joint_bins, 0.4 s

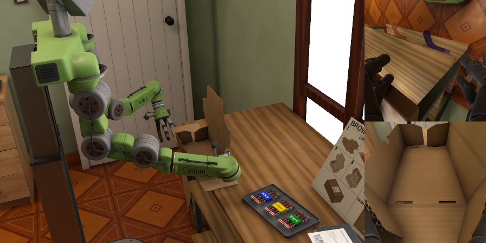R joints 17 -3 64 17 106 -125 25, 507 -98 811, -1 91 -41, 100 1 0, 126, tips 19 -89 137, 18 88 137, -18 84 140, -18 -85 140. L joints 39 -8 50 49 85 -140 -62, 428 318 728, 6 -57 -82, -10 81 -58, 107, tips 18 62 147, 18 -62 146, -18 -61 147, -18 61 147. Torso joints 646. Base. Camera 39 -1624 1842, 21 86 -46, 96 -28 -8

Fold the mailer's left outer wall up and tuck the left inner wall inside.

128 128 128 128 128 128 128 255 128 128 128 128 128 128 128 128 128 128 128 128 120 108 190 107 169 93 180 79 128 106 127 128 157 125 128 157 126 128 99 125 128 128 128 128
